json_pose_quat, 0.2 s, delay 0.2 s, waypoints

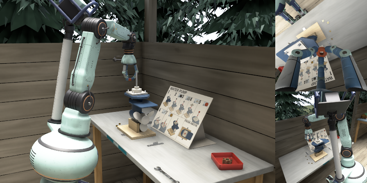R 348 210 1048, 1 1 -100, 89 46 1, 24, tips 0 -18 146, 17 10 146, -18 10 146. Base. Camera -430 -1376 1313, 46 87 -20, 88 -47 0
{"arm": {"position": [0.348, 0.210, 1.048], "rotation": [0.000, 0.518, 0.855, 0.005], "gripper": 0.024, "thumb": [0.000, -0.018, 0.146], "index": [0.017, 0.010, 0.146], "middle": [-0.018, 0.010, 0.146]}, "base": [0.000, 0.000, 0.000]}

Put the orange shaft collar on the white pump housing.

{"arm": {"position": [0.351, 0.129, 1.128], "rotation": [0.001, 0.519, 0.855, -0.001], "gripper": 0.009, "thumb": [0.000, -0.010, 0.143], "index": [0.007, 0.004, 0.141], "middle": [-0.009, 0.005, 0.142]}}
